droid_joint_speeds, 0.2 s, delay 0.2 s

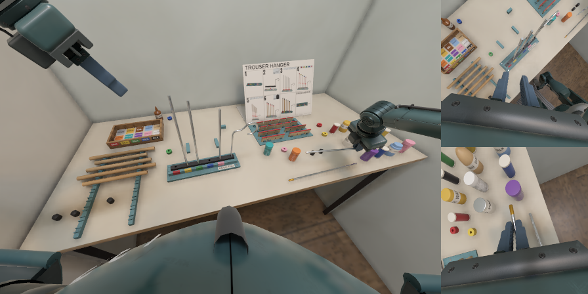R joints 99 58 -122 75 70 -64 -72, 552 -531 863, 23 -43 -87, -97 -18 -17, 7. L joints 98 62 -53 118 107 -103 22, 386 224 1166, 33 -28 -90, -64 -77 0, 24. Torso joints 359. Base. Head 3 46. Camera 110 4 1288, 70 3 -72, 5 -100 0

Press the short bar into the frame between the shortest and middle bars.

[0.06, 0.27, 0.20, 0.92, -0.29, -0.15, 1.13, 1.00, 0.00, 0.00, 0.00, 0.00, 0.00, 0.00, 0.00, 0.78, 0.000, 0.000, 0.000, 0.00, 0.00, 0.00]
